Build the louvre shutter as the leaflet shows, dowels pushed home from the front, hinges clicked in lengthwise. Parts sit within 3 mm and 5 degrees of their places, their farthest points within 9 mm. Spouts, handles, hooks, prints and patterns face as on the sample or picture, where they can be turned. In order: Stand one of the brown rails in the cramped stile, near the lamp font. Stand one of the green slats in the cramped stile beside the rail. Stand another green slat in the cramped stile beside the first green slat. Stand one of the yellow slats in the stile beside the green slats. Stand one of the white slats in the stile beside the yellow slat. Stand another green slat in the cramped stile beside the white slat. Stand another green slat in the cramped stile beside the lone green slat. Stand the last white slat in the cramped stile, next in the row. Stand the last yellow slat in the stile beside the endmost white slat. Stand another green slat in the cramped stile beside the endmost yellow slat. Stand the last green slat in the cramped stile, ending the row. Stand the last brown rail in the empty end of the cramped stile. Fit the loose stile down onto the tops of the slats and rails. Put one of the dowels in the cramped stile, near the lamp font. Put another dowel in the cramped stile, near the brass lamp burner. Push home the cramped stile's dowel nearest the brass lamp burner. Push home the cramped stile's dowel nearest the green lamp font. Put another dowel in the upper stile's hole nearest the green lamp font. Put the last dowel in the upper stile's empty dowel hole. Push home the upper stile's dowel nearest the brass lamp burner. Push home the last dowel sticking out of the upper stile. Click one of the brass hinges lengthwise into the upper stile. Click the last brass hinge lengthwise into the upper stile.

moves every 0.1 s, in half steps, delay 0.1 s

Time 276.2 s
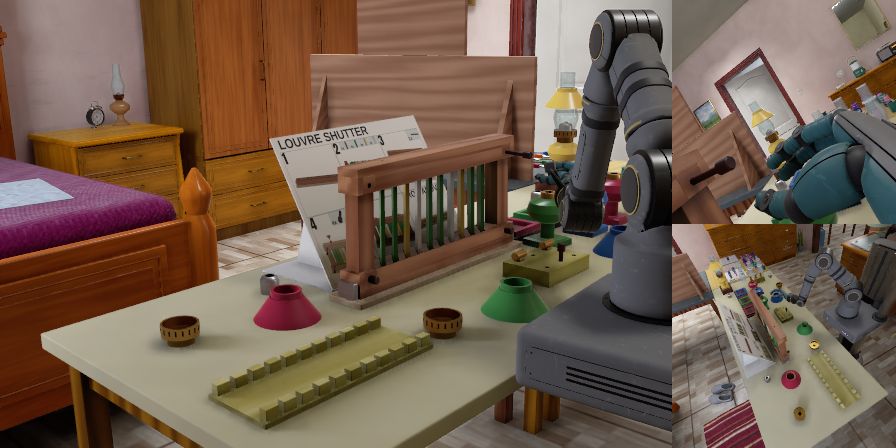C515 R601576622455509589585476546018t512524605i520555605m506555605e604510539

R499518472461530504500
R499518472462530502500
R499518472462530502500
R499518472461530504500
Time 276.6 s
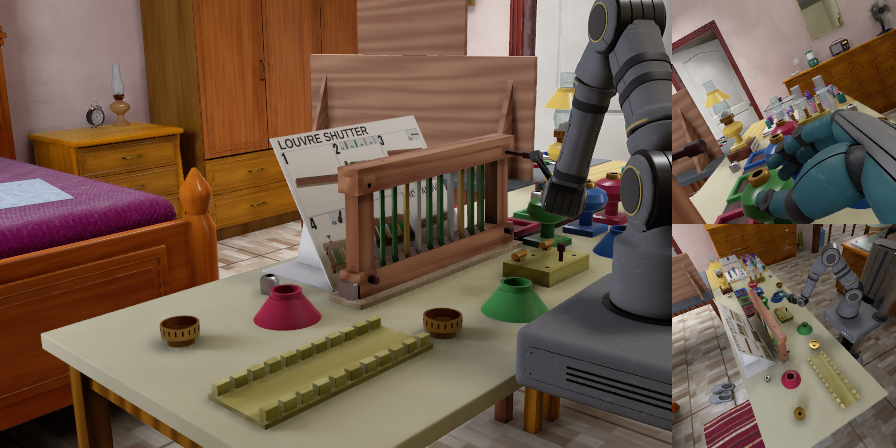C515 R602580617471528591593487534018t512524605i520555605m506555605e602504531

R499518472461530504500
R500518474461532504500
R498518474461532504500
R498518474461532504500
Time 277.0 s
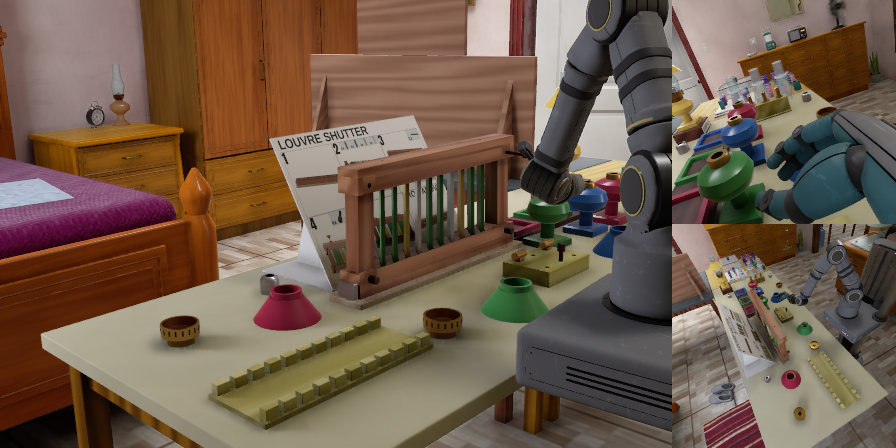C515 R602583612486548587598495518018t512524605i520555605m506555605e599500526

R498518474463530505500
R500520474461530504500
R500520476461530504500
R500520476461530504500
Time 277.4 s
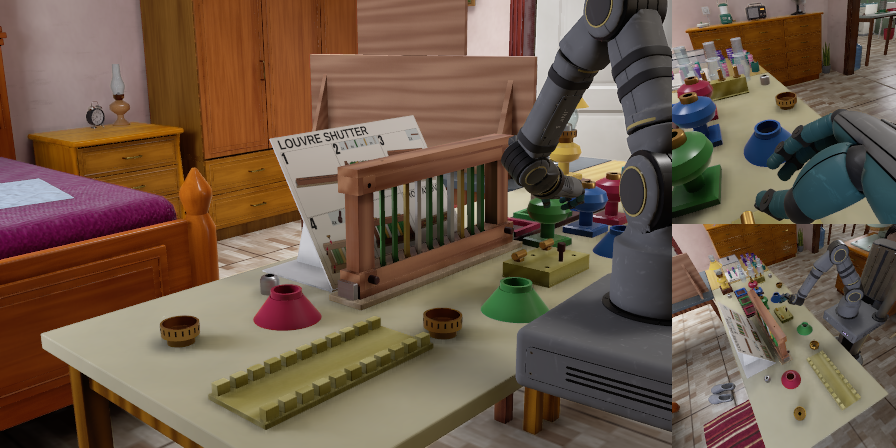C515 R602587607499566575600500501018t512524605i520555605m506555605e598499524

R500520474461530504500
R502522474461530504500
R502526476463530505500
R500530480468526503500
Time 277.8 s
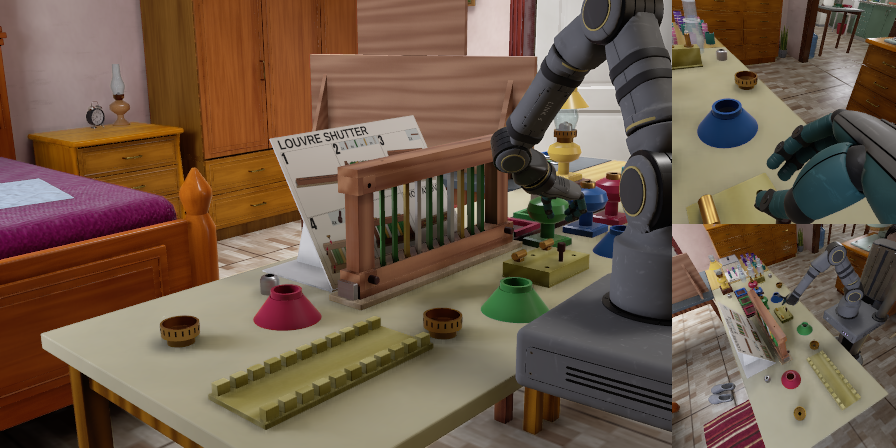C515 R603591602509581558598501483018t512524605i520555605m506555605e598500526

R499536486476520502500
R501538492
R500528496494504501500
hold
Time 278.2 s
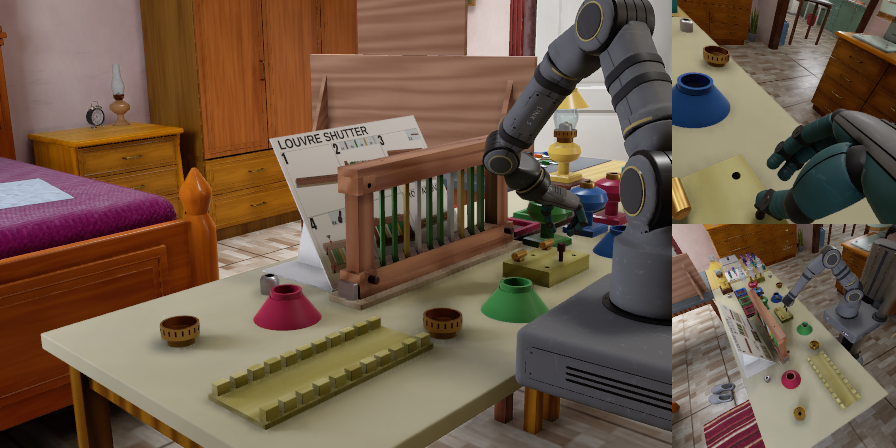C515 R603598599514588545596500472018t512524605i520555605m506555605e597504532

hold
hold
R500510500
R502520502
R502530502
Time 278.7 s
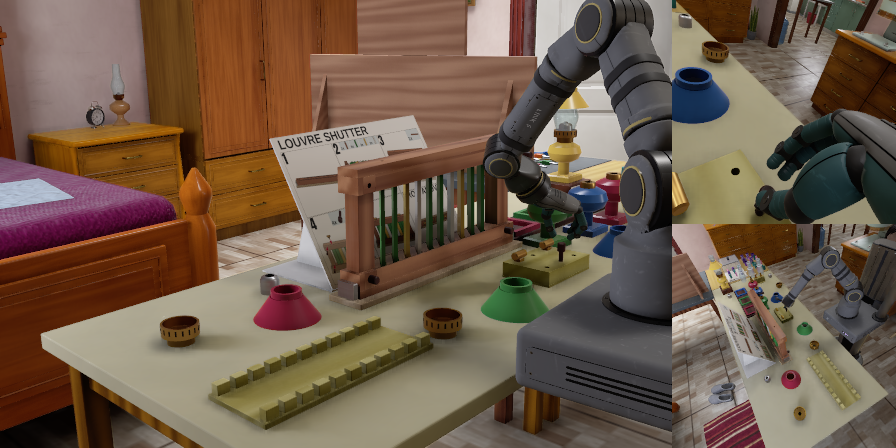C515 R603599599513588545596500472018t512524605i520555605m506555605e597505533

R500530502
R500520500
hold
R500502500
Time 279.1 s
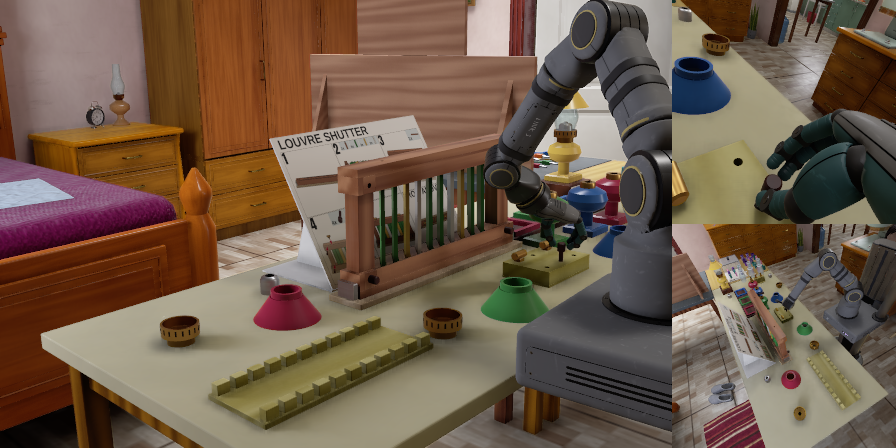C515 R603604599513588545596500472018t512524605i520555605m506555605e597507535

Rt500505500i500498500m500497500
Rt500507500i500495500m500495500
Rm500495500
R500500500t500507500i500495500m500494500
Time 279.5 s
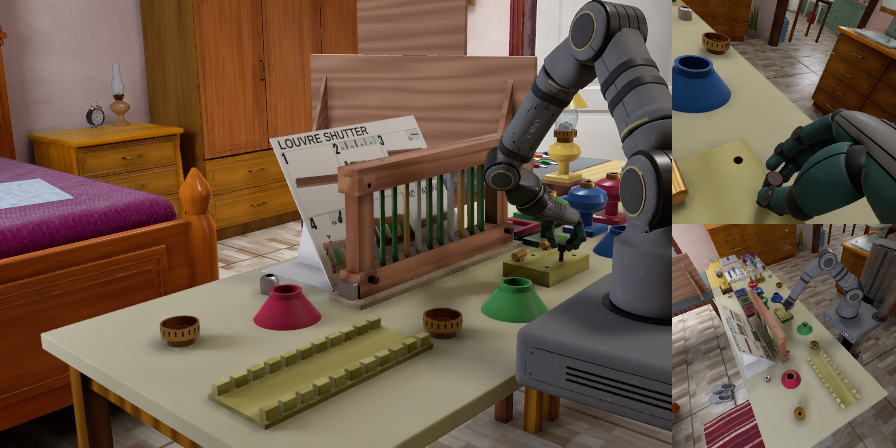C515 R603604599513588545596500472012t512528605i520552605m506552606e596507535

Rt500503499i499498500m500499499
Rt501508497i499498499m499497498
Rt501513495i499496498m499495497
Rt502516494i499494498m499493497
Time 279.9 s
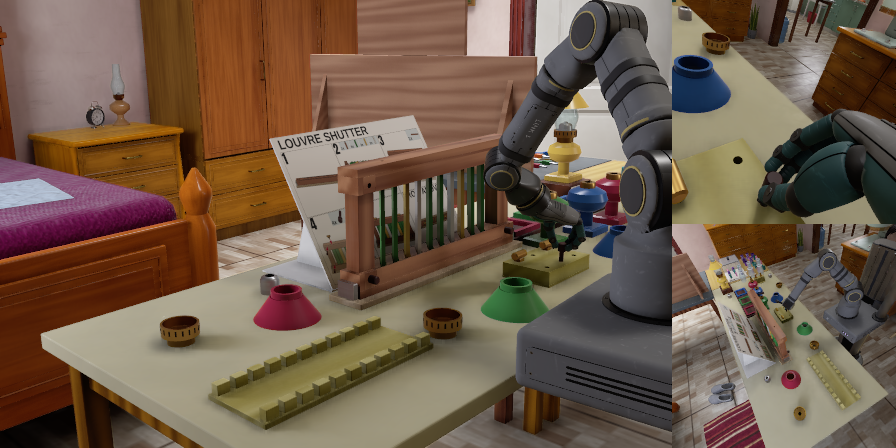C515 R603604599513588545596500472009t513529605i520551605m505551605e596507535

Ri499493498
Rt501514495m500492497
hold
Rt501513495
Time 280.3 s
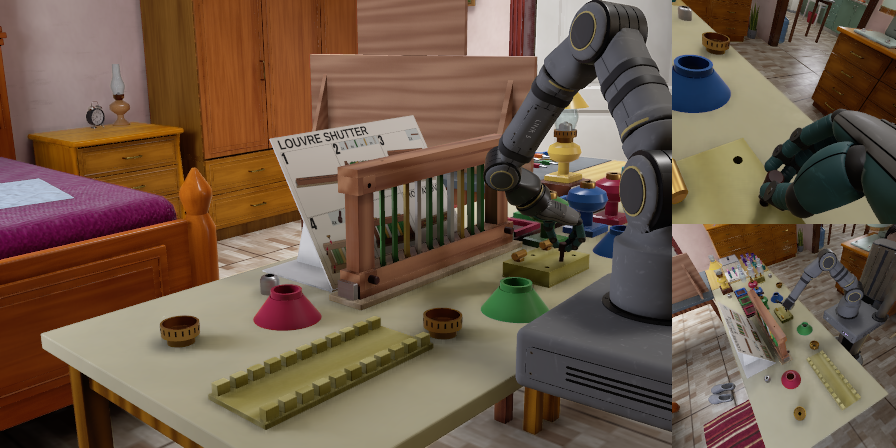C515 R603604599513588545596500472007t513531604i520551605m505551605e596507535

hold
hold
R500480500
R496458502502500500500
R484434502506500503500
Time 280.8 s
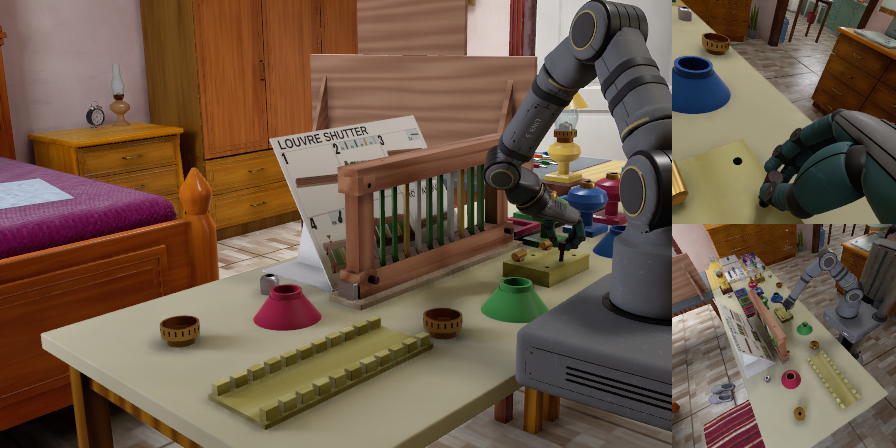C515 R603603599513588545596500472008t513530604i520550605m505551605e597507535

R468424503513498507500
R443426503523494514500
R424434501531490517500
R412444496536488519500
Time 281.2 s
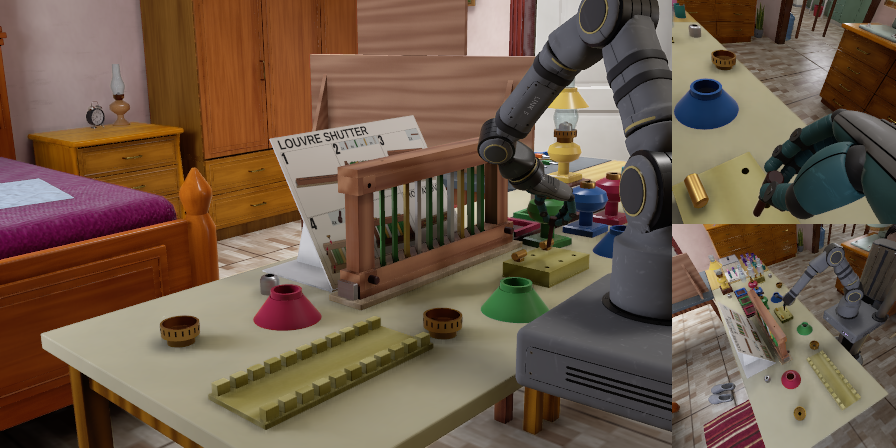C515 R596590599508584553596507474008t513530604i520550605m505551605e597501528

R411452490538488522500
R415460482538488522500
R418466474538488524500
R421470468538488522500
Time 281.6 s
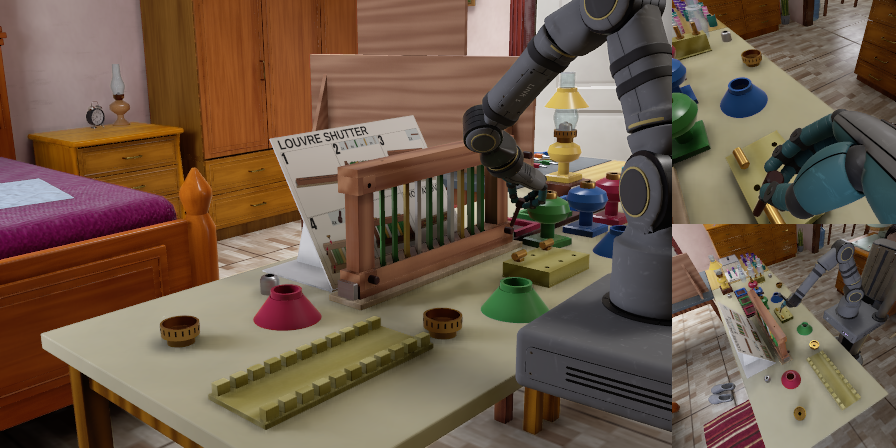C515 R581582598494570571596524485008t513530604i520550605m505551605e595496519

R423474463538488524500
R428478457538488522500
R428484451538488524500
R431488447540488522500
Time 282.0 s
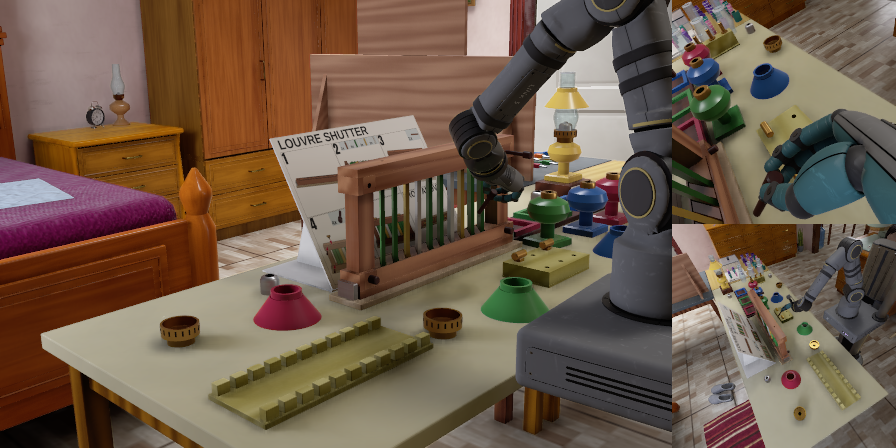C515 R567576592480550584592538499008t513530604i520550605m505551605e594494511

R433490446540488522500
R433492442540488522500t500513495m500493497
R435492440538488524500
R435494440538486524500
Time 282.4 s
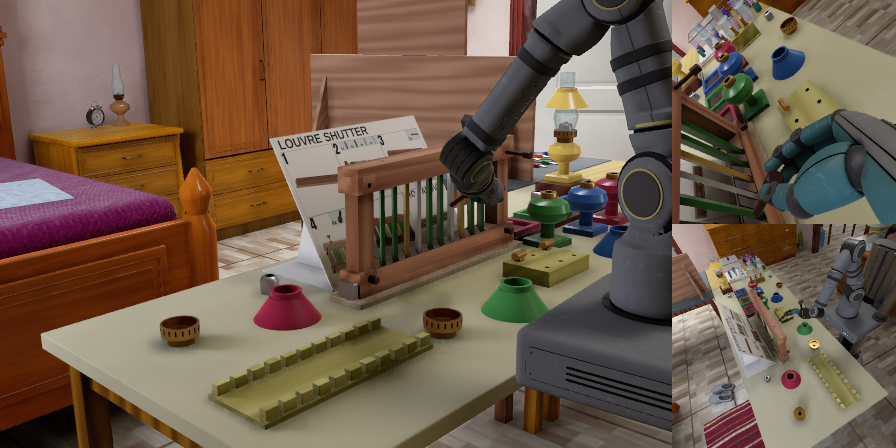C515 R555574582469526591586548516008t513530604i520550605m506551605e591493508

R435494440538488524500e462518523
R435496440540488522500
R435494440540488524500
R433494442540488522500
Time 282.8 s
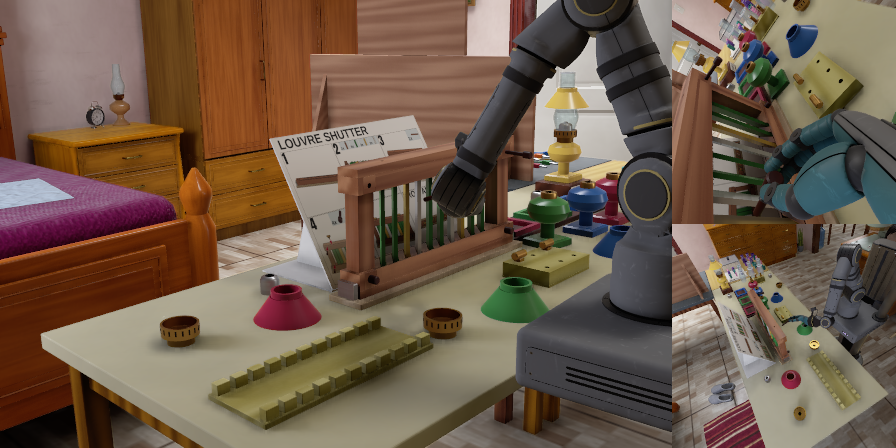C515 R543572571460500592578553534008t512530604i520550605m506551605e585496511

R433492444538488522500
R433492447538488522500
R434490456536488521500
R442490471529490517500
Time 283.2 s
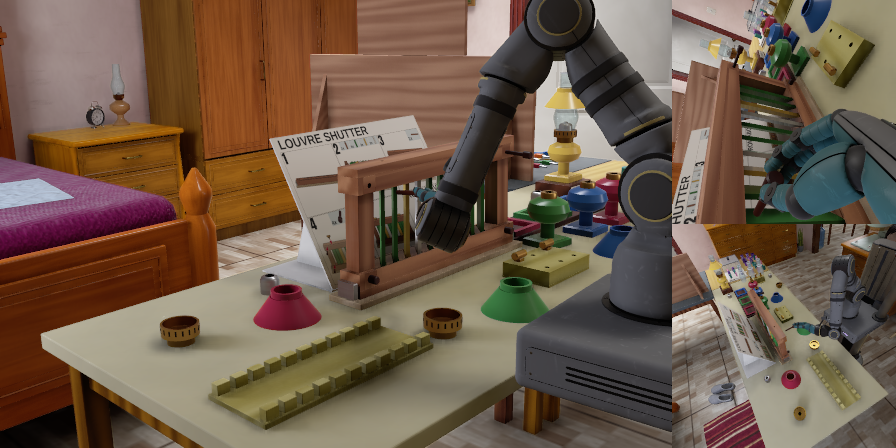C515 R532570561455473585568553552008t512530604i520550605m506551605e573503515

R455492486521492512500
R474496496
R488498501506498503500
hold
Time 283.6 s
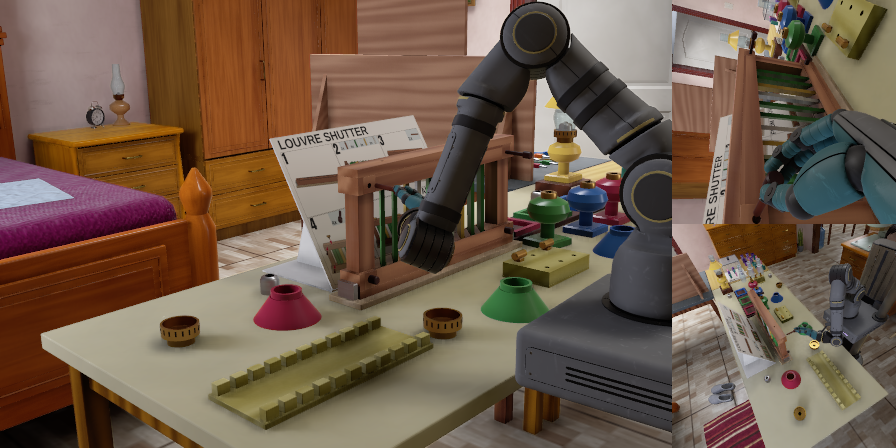C515 R524568558454460580562550561008t512530604i520550605m506551605e565508516

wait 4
R502500502
hold
hold
R499500506496502498500
R495500510493502493500
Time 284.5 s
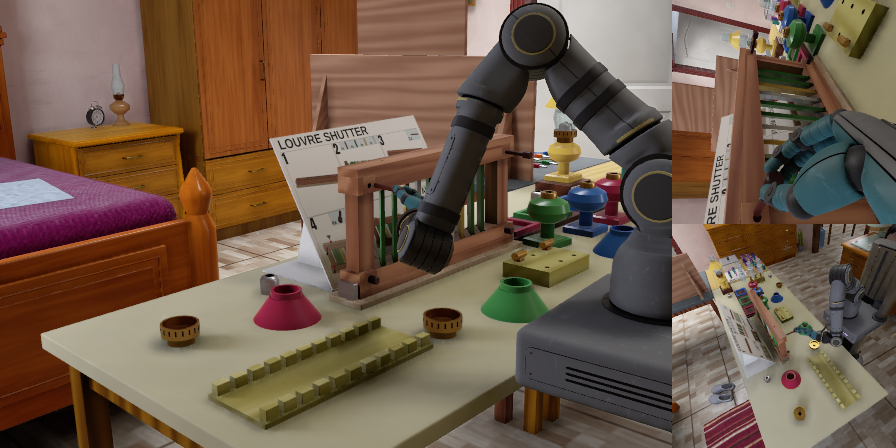C515 R524568558454460579562550561008t512530604i520550605m506551605e565509516

R491498511491502491500
R489494511491502491500
R491494511
R491496511
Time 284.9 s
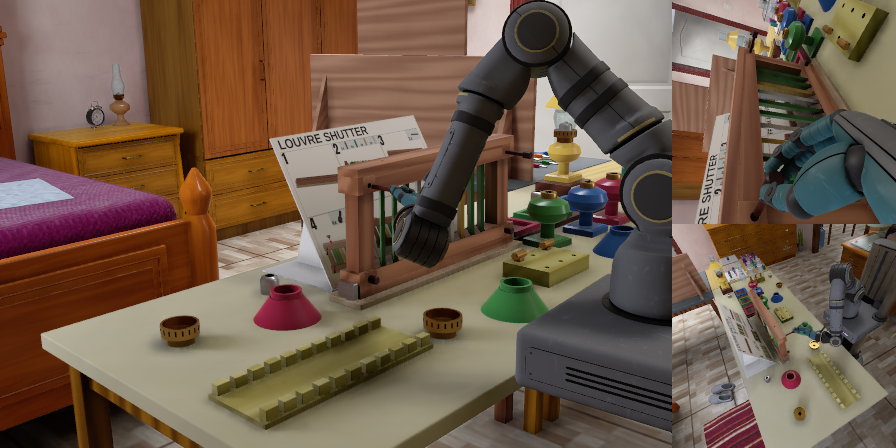C515 R523568560454466582565550558008t512530604i520550605m506551605e566508516

R489500513
R489500515
R491500511
R495500508
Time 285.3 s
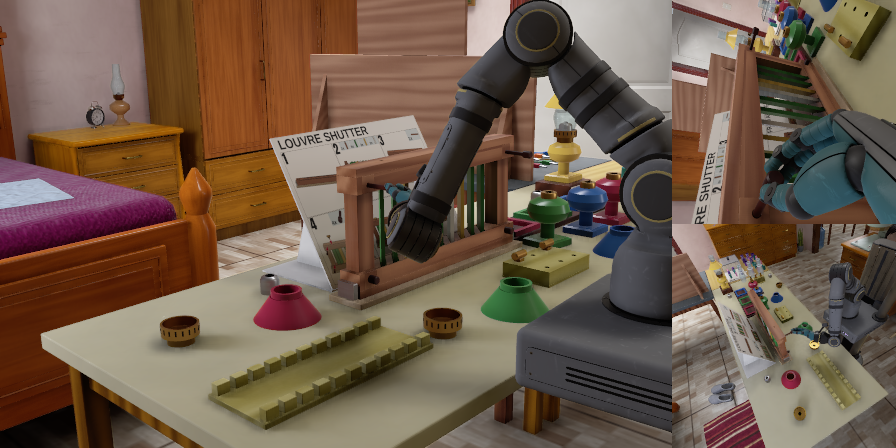C515 R521568562454467582565550557008t512530604i520550605m506551605e566508517

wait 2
Rt501509497i499495498m499495498
Rt500503499i500498499m500498499
Rt500499500i500501500m500501500
Rt500499500i500502500
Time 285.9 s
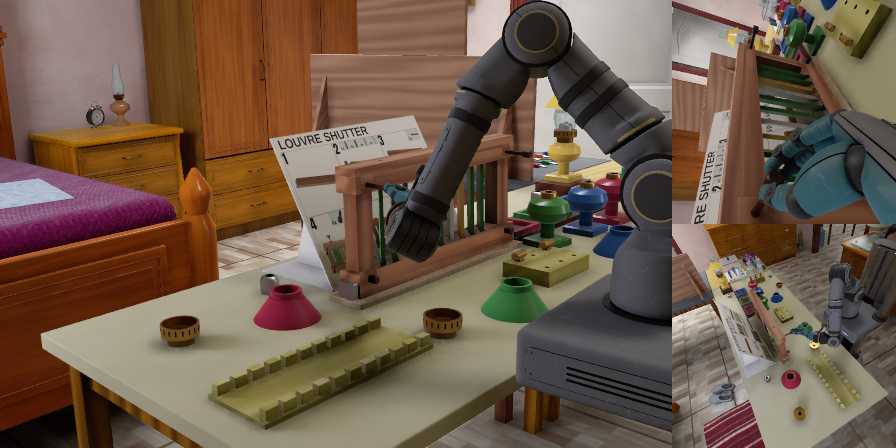C515 R520568562454467582565550557009t513529604i521550605m506551605e566508517

Rt500498500i500502500m500502500
Rt500498500i500503500m500503500
Rt500498500m500503500
hold
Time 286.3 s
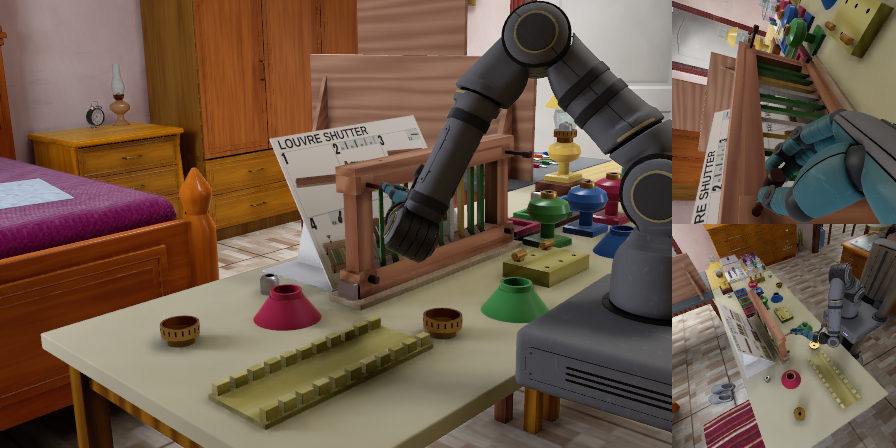C515 R520568563453467582565550557014t513527604i521553605m506554605e566508517

Rt500498500m500499500
Ri499500500m500499500
R502500500
R511498493
R518498484
R524496476
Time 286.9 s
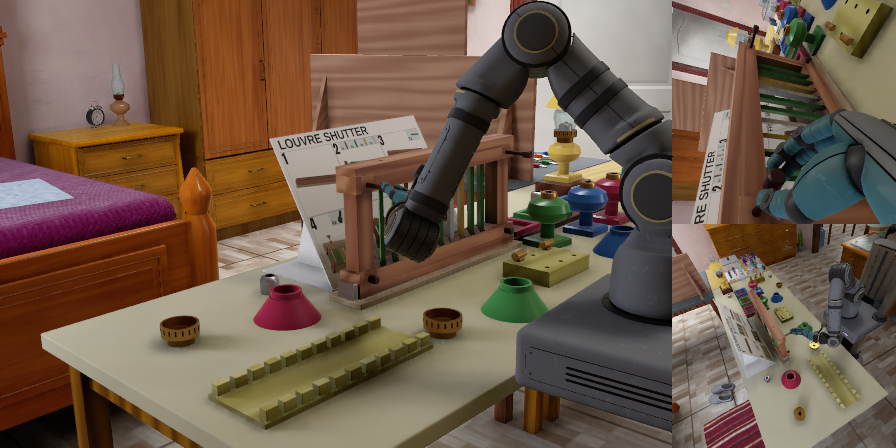C515 R520568562454467582565550557016t512525604i520554605m506554605e566508517

R524496476
R518498484
hold
hold
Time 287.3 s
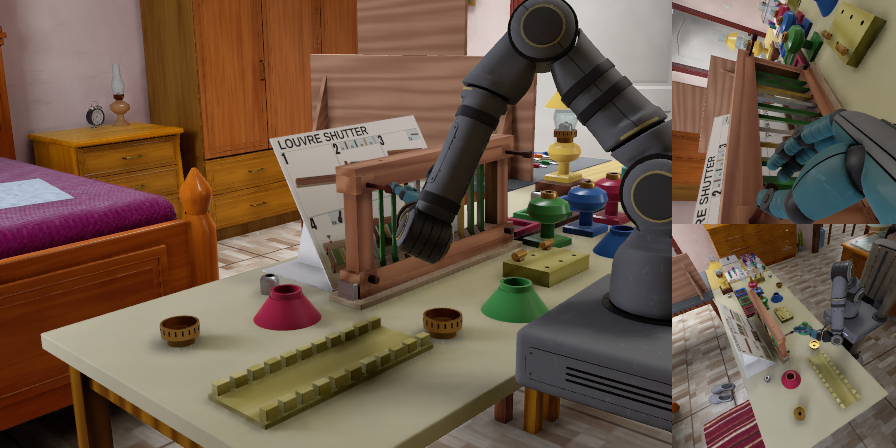C515 R524567558453467582565550557016t512525604i520554605m506554605e568506515

hold
hold
Rt512505500i501509501m500504501
Rt533519493i503533498m500524504
Rt542534481i503553488m499550498
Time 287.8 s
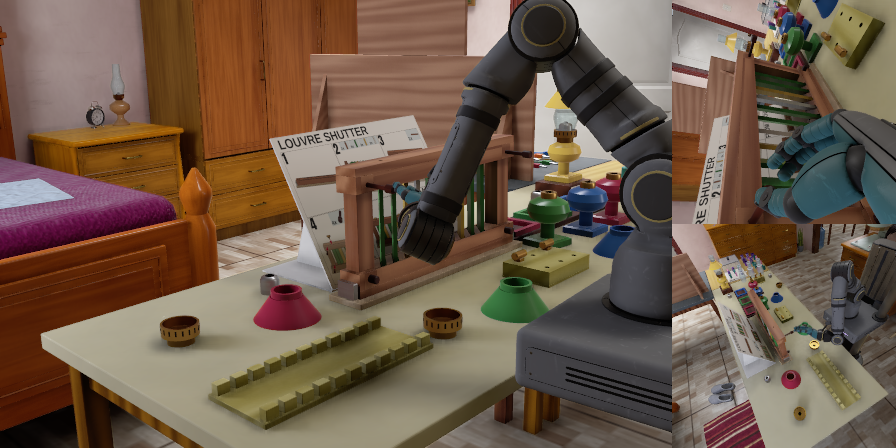C515 R525568558454467582565550557018t518527605i520558606m506556606e568506515

Rt532546467i501555477m498562486
Rt506549462i500535480m498552477
Rt495534472i499516487
Rt494515486i500506494m499509493
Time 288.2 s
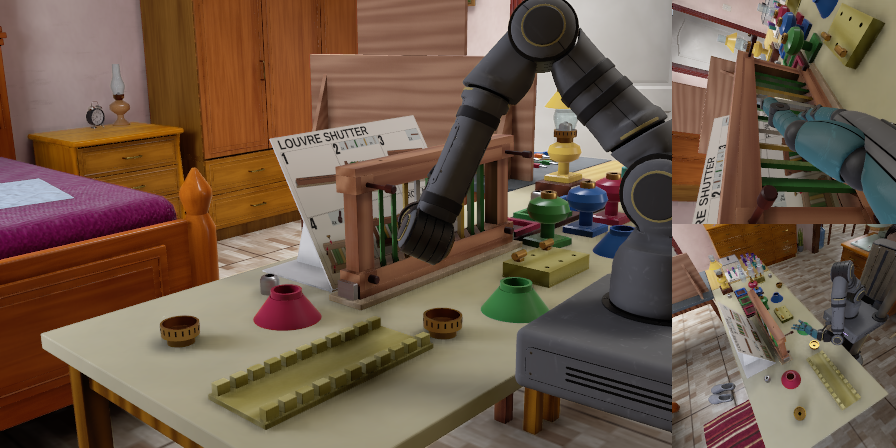C515 R525568558454467582565550557029t558576569i522615587m504621594e568506515

Rt497501500i497494505m499494505
Rt497488509i492470520m499462518
Rt490476512i492441523m500425503
Rt479466508i495433514m502421472
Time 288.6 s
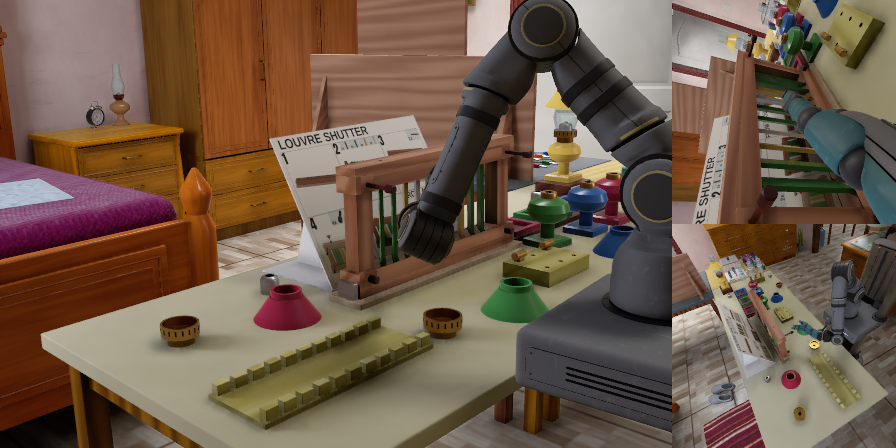C515 R525568558454467582565550557012t550580569i517604597m503605602e568506515

Rt472463497i499447503m502446457
Rt478473495m502480466
Rt487484495i500491498
Rt493493497m500499496
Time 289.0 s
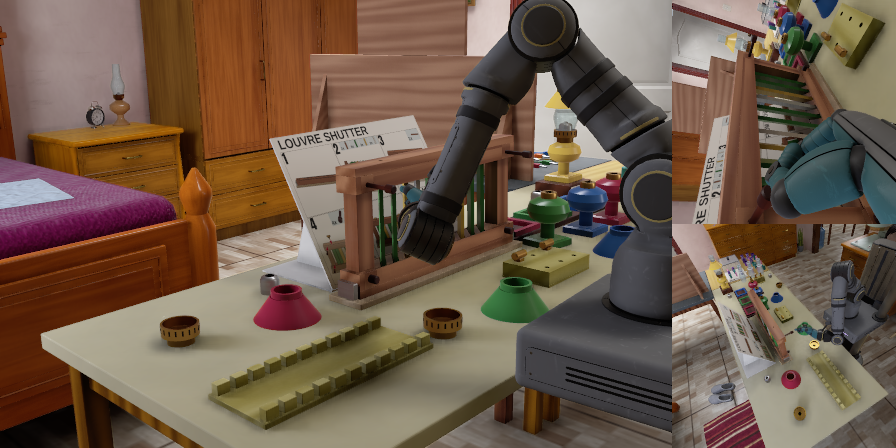C515 R525568558454467582565550557000t524542570i514543605m505537565e568506515

R504498498
R517498486496502498500t498499499m500500499
R533500473493506493500t499499499
R535500471485512487500
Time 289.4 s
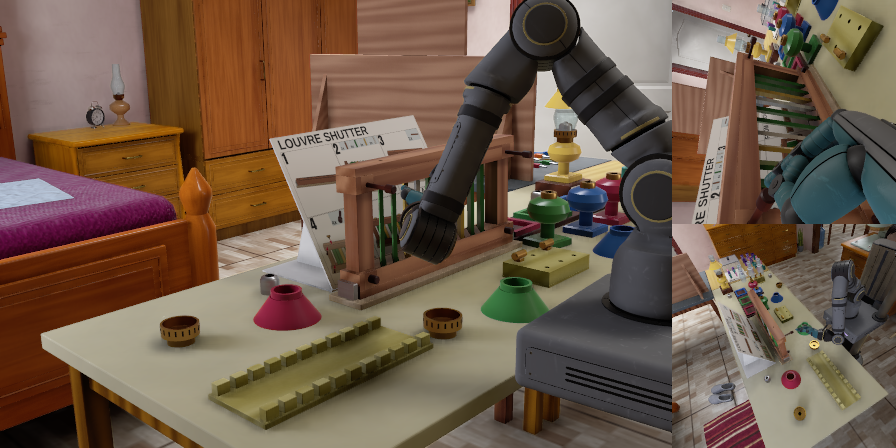C515 R526568557454468583566550556000t519537568i514540604m505536563e568506515

R524500480481516484500
R495500506479516484500t499500500
R472502525483514486500
R463502535489508491500e492514521
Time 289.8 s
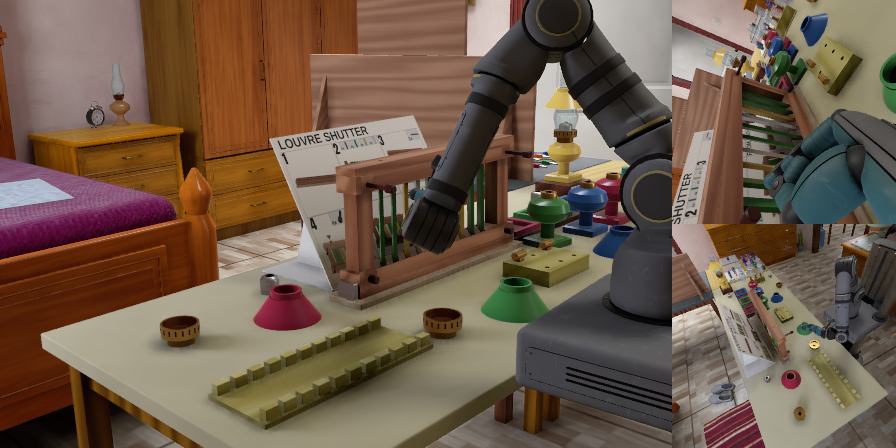C515 R529568554459481589575549545000t518537568i515539604m505536562e571503513

R469502529495504493500
R482500518
hold
hold
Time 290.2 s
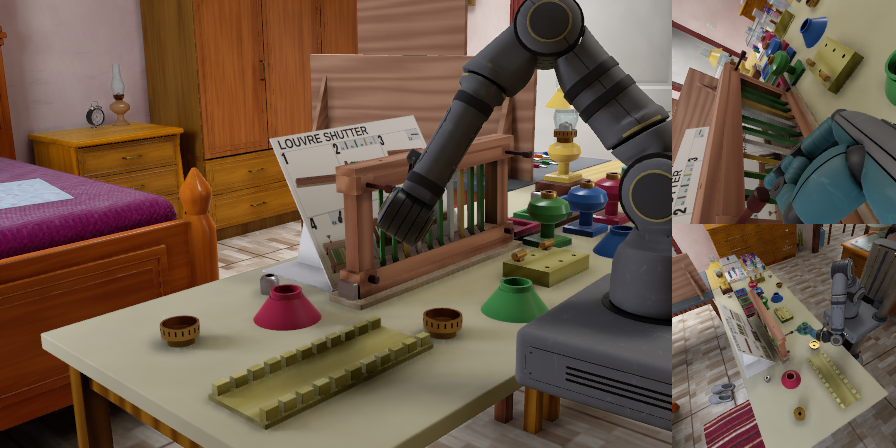C515 R524569559461486591578548541000t518537568i515539604m505536562e569505516

hold
R497500506
R491500511
R484500517
R480498518
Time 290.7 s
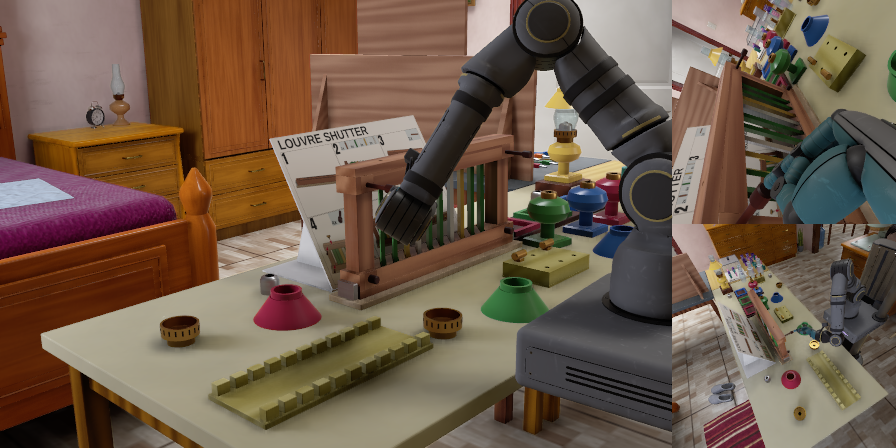C515 R523569560461486591578548541000t518537568i515539604m505536562e569505516

R480498516
R483498514i500502501
R487498513
hold
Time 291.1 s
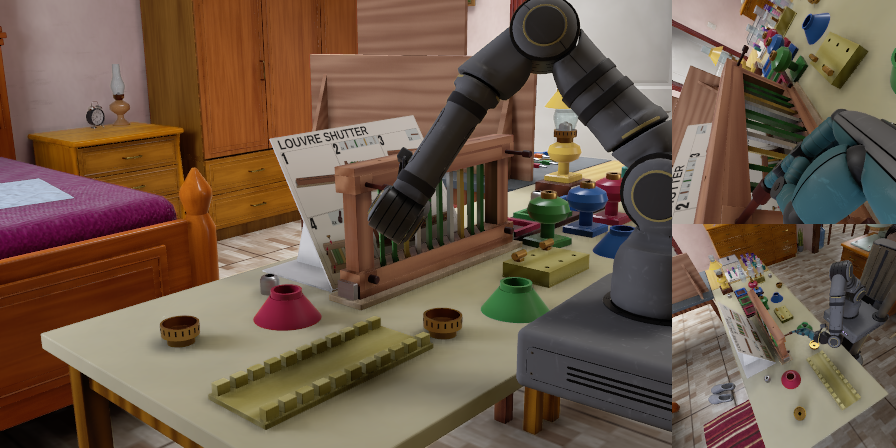C515 R521568561461486591578548541000t518537568i514542605m505536562e568507517

Ri500498499
hold
Ri500496499
hold
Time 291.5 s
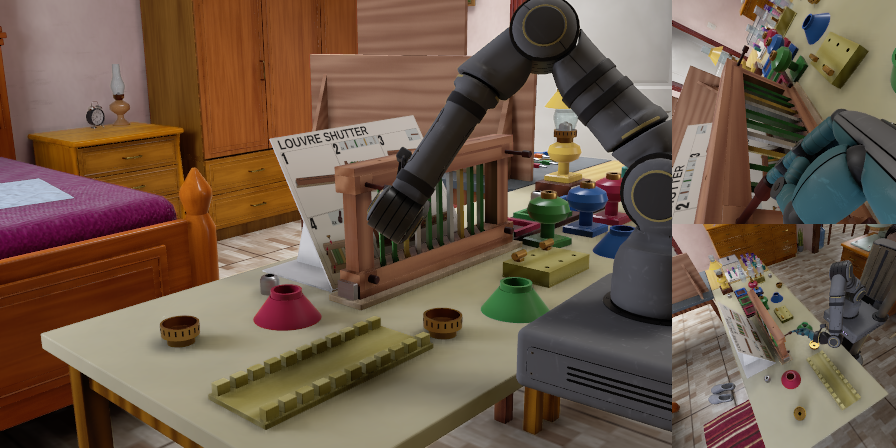C515 R521568561461486591578548541000t518537568i514546606m505536562e568507517

Ri501494498
Ri501494498
Ri501493498
R489498511i501492498
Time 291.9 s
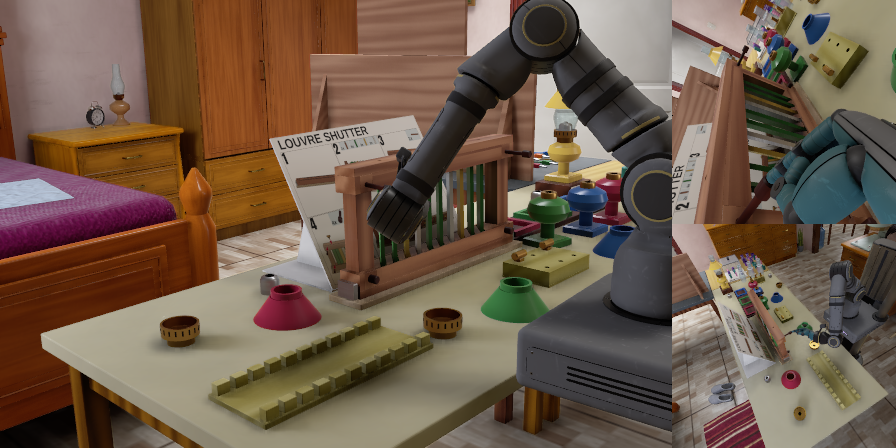C515 R521568561461486591578548541000t518537568i514545606m505536562e568507517

R483496514
R480494516i501491497
Ri501491497
Ri502491497
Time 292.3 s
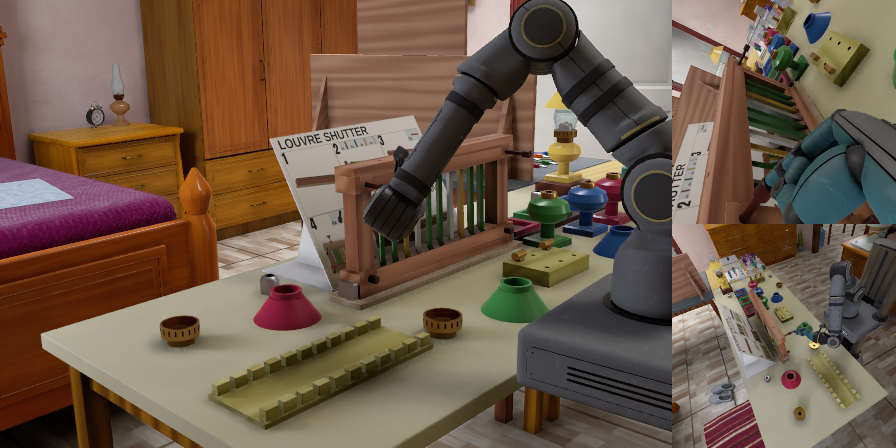C515 R520568562461486591578548541000t518537568i514541605m505536562e567507517

Ri501493497
hold
hold
R491500509i500498499
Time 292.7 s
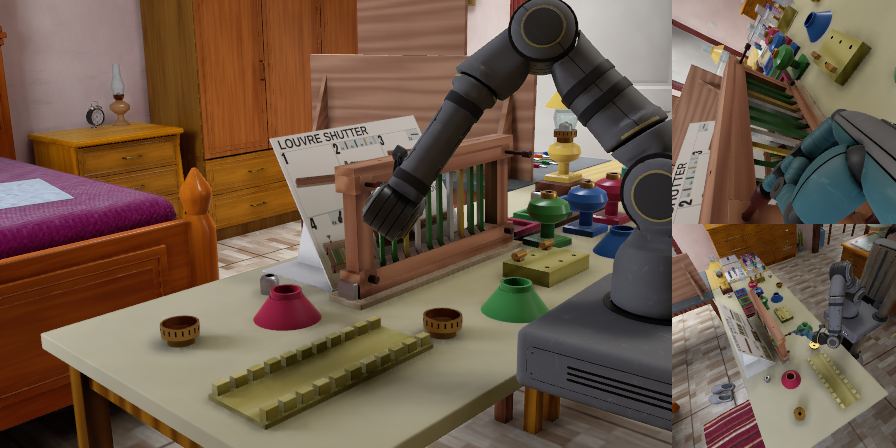C515 R519568563461486591578548541000t517537568i515536603m505536562e567507517

R487500515i500498499
R484500519
R484500521i500499500
hold
Ri500501501
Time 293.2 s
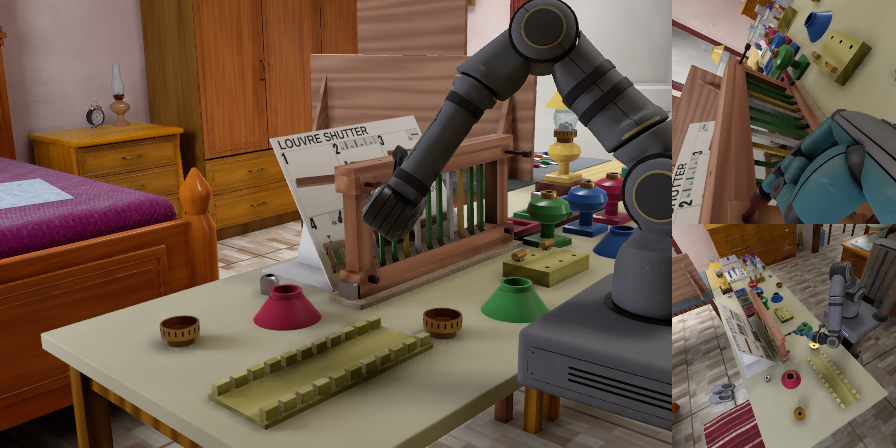C515 R519568563461486591578548541000t517537568i515535603m505536562e567507517

R487500515i499502501
hold
hold
R486498519i499502501
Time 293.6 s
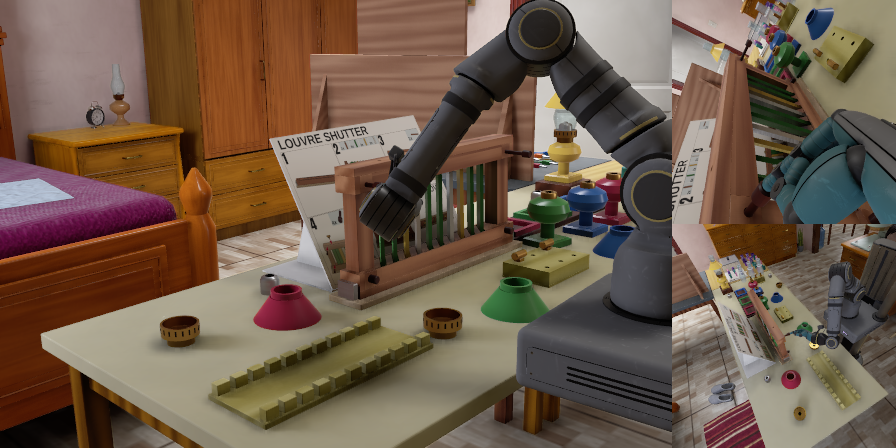C515 R518568564461486591578548541000t517537568i515536603m505536562e567508517

R479498526i499503501
R475500530
R475500530i499503501
R477500528i499503501
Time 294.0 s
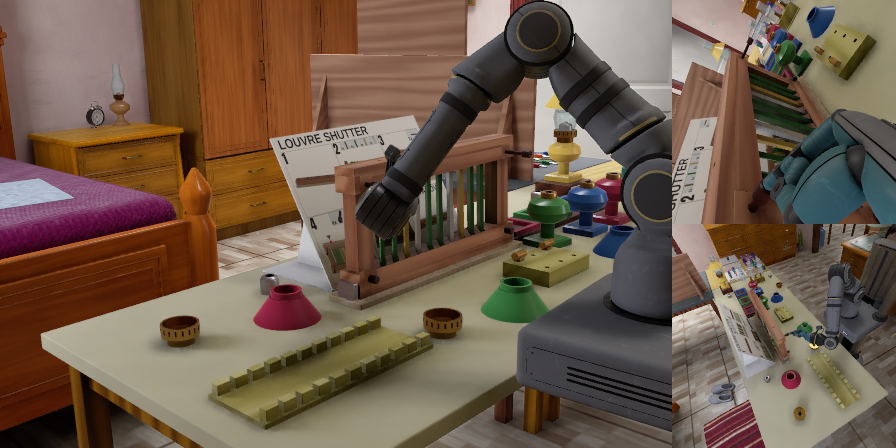C515 R516568566461486591578548541000t517537568i515538604m505536562e566509518

R477500526
R482500522i499504501
hold
hold
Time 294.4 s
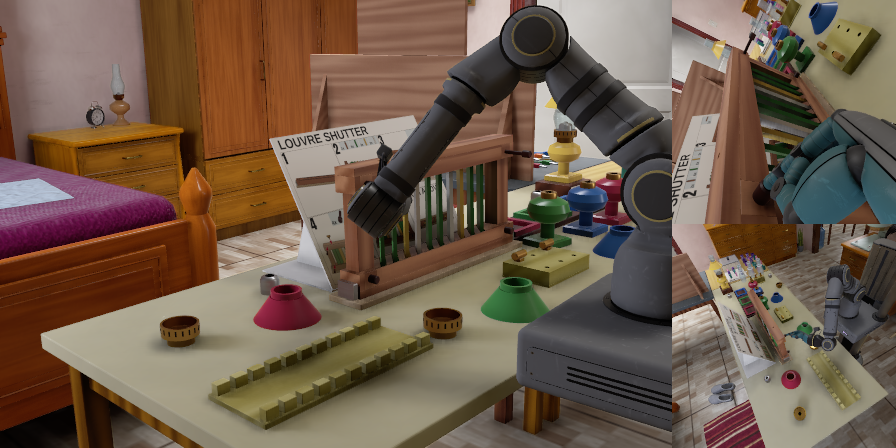C515 R514568568461486591578548541000t517537568i515539604m505536562e565510519

hold
R502500502
R517500490i499505502
R540500482500500498500
R562498480502500496500i499504501
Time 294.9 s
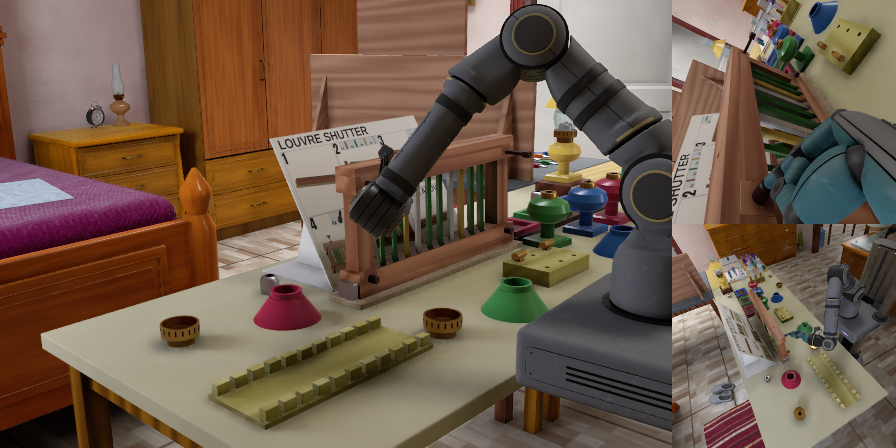C515 R515568567461486591578548541000t517537568i514540605m505536562e566509518

R582498508505500488500i499500500
R592498543510498483500i500499500
R602500574512498477500
R605500584512498477500
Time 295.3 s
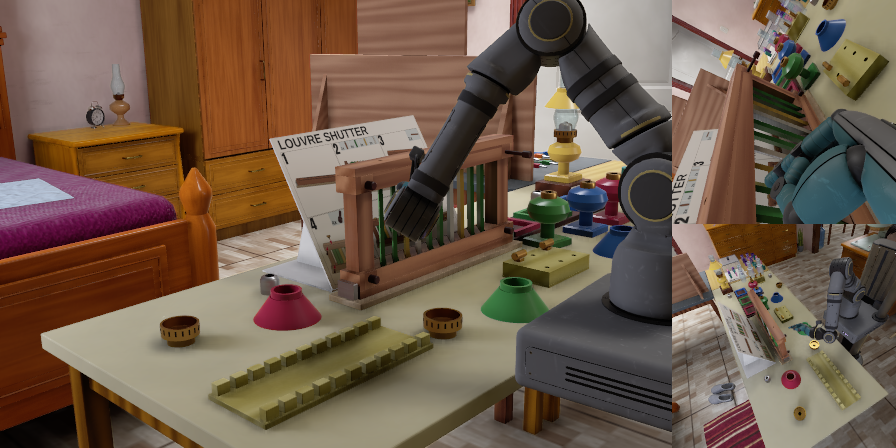C515 R529568569459485590580540544000t517537568i514541605m505536562e571505517

R606500588512498475500
R604500588512498475500
R604500588512498475500
R604500590512498475500e537502532
